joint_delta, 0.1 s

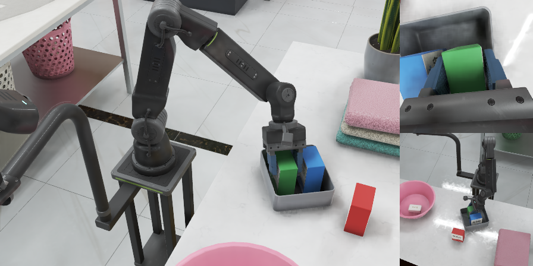R joints -19 7 126 -40 47 -74, 380 -1 78, 25 -42 -88, -86 -51 0, 51. Camera 534 -820 886, -32 69 -65, 91 40 -3

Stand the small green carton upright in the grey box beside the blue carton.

R500500500500499500508
